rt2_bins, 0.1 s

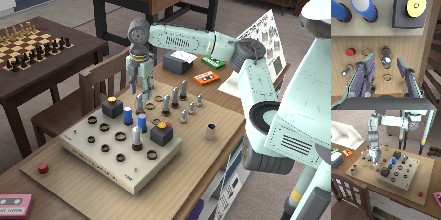R 732 -151 120, 0 0 -100, 100 -7 0, 55. Base. Camera 170 595 785, 40 -67 -62, -84 -54 4

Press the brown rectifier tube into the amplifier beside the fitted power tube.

0 128 128 118 128 128 128 139 128 128 128
